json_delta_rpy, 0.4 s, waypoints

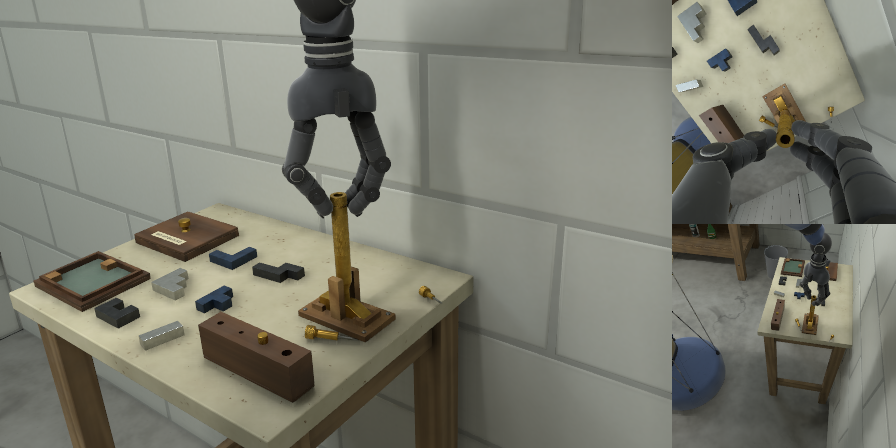R 857 -54 187, 0 1 -100, 78 -62 0, 17, tips 0 -20 177, 15 19 178, -15 19 178. Camera 187 -532 509, 74 54 -40, 56 -83 -7

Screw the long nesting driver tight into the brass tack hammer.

{"arm": {"position": {"x": -0.1, "y": 0.6, "z": -0.1}, "rotation": {"roll": 0.0, "pitch": 0.0, "yaw": -2.5}, "thumb": {"thumb_x": 0.0, "thumb_y": -1.7, "thumb_z": -0.2}, "index": {"index_x": 0.0, "index_y": 1.0, "index_z": 0.0}, "middle": {"middle_x": 0.0, "middle_y": -6.5, "middle_z": 1.0}}}
